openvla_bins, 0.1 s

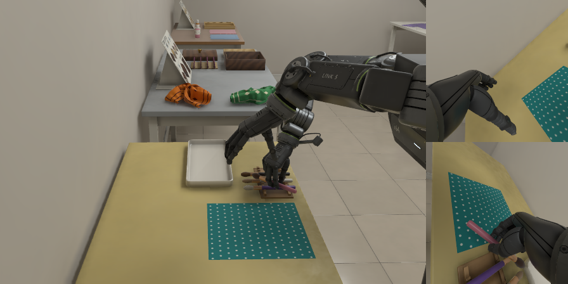R 188 122 1255, 0 92 40, -74 27 -62, 8, tips 13 28 105, 20 48 106, 5 49 106, -8 35 50, -18 34 46. L 85 31 935, 0 92 39, 100 -1 2, 81, tips 13 10 103, 18 -89 104, 3 -89 105, -11 -90 102, -24 -88 86. Base. Camera 663, 1 -92 -39

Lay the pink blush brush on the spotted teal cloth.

128 133 116 127 142 133 0 128 128 128 128 128 128 128 128 128 128 128 128 128 128 128 128 128 128 128 128 128 255 128 128 128 128 128 128 128 128 128 128 128 128 128 128 128 128 128 128
